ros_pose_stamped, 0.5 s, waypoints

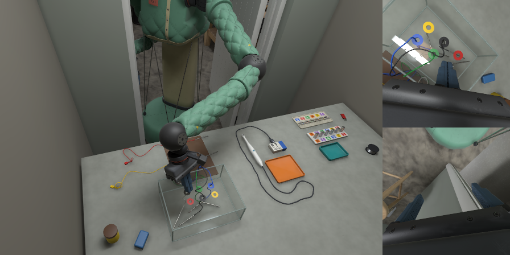R 306 -158 674, 13 10 -99, -18 98 8, 110. L 992 549 919, 18 38 -91, 95 -32 6, 1. Camera 1409 684 1678, -65 -23 -72, -39 92 6
right_pose: {position: {x: 0.3065, y: -0.1581, z: 0.6737}, orientation: {x: -0.089, y: 0.993, z: 0.045, w: 0.068}}
right_gripper: {position: 0.1100}
left_pose: {position: {x: 0.9924, y: 0.5486, z: 0.9191}, orientation: {x: -0.790, y: -0.575, z: -0.189, w: 0.100}}
left_gripper: {position: 0.0011}

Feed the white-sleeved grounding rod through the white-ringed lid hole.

right_pose: {position: {x: 0.3066, y: -0.1581, z: 0.6736}, orientation: {x: -0.089, y: 0.993, z: 0.045, w: 0.068}}
left_pose: {position: {x: 0.9994, y: 0.5453, z: 0.9182}, orientation: {x: -0.784, y: -0.577, z: -0.184, w: 0.135}}
left_gripper: {position: 0.0034}
